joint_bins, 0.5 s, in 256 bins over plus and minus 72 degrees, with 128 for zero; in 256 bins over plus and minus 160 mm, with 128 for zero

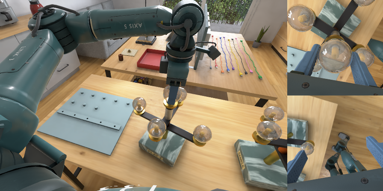R joints 163 84 -136 109 -75 114 -104, 330 -440 371, -1 -1 -100, -78 -62 1, 110. L joints 100 34 -87 104 -80 97 -3, 431 114 292, 0 1 -100, -96 -29 0, 56. Torso joints 442. Base. Head 28 42. Camera 103 39 576, 66 35 -67, 47 -88 0

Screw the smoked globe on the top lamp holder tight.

128 128 128 128 128 128 128 255 123 128 134 128 125 131 27 121 128 128 128 128 128 128
